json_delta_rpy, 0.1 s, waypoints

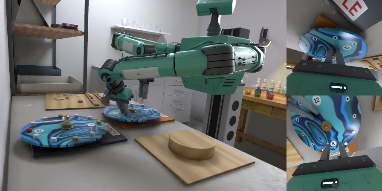R 479 0 105, 0 0 -100, -8 -100 0, 30. L 594 46 52, -47 -27 -84, 50 -87 0, 13. Base. Camera 962 800 292, -51 -84 -19, -86 50 8

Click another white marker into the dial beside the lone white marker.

{"right": {"position": {"x": 28.2, "y": -51.0, "z": -0.8}, "rotation": {"roll": 0.1, "pitch": -0.2, "yaw": -0.1}}, "left": {"position": {"x": -0.3, "y": 0.0, "z": -6.7}, "rotation": {"roll": 0.1, "pitch": -0.3, "yaw": 0.0}, "grip": 0.12}, "base": {"forward": -0.3, "left": -0.1, "turn_left": 0.0}}
